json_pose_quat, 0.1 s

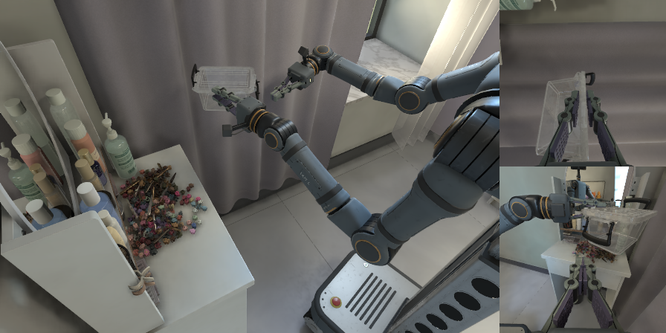R 610 49 254, 0 98 -18, 100 0 0, 0. L 659 239 323, 100 0 0, 0 0 100, 12. Camera 81 696 840, 47 -47 -74, -70 -71 1
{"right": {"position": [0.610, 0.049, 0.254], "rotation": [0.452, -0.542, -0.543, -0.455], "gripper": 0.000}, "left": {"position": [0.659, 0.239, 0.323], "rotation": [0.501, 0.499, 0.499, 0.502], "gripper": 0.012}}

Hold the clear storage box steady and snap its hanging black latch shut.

{"right": {"position": [0.621, 0.080, 0.251], "rotation": [0.452, -0.542, -0.544, -0.454]}, "left": {"position": [0.660, 0.239, 0.323], "rotation": [0.501, 0.497, 0.500, 0.502], "gripper": 0.000}}
